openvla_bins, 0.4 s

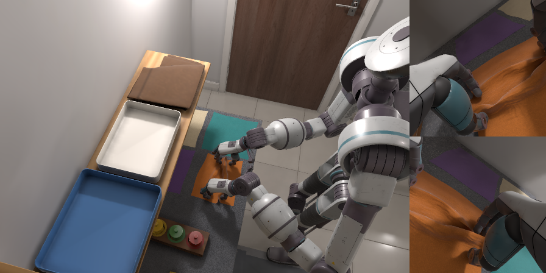R 103 124 1758, -5 58 82, -96 -25 11, 35, tips 22 32 152, 30 84 153, 6 90 153. L 54 273 1650, -6 57 82, 96 25 -10, 38, tips 22 -30 152, 30 -84 153, 6 -91 153. Base. Camera 1522, 4 -58 -82

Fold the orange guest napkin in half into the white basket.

128 128 128 128 128 128 78 126 111 132 128 140 131 128 133 129 128 128 128 128 128 128 119 126 149 132 128 113 131 128 120 131 128 128 128
